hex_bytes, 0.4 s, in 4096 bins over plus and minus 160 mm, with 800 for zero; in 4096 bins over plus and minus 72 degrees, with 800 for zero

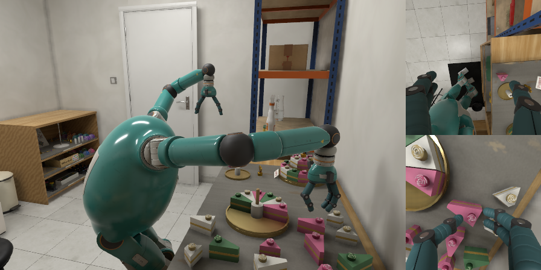R 372 436 764, 0 100 0, 99 0 16, 35, tips 0 -27 145, 12 25 146, -12 26 146. L 32 247 1499, 0 100 1, 92 0 -38, 126, tips 0 75 145, 12 -74 147, -12 -74 147. Base. Camera 541, 0 25 97, 100 1 0

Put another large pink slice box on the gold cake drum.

800800800800800800B7B8008008008008008008008008008008008008008008000008008008008008008008008008007446CE816
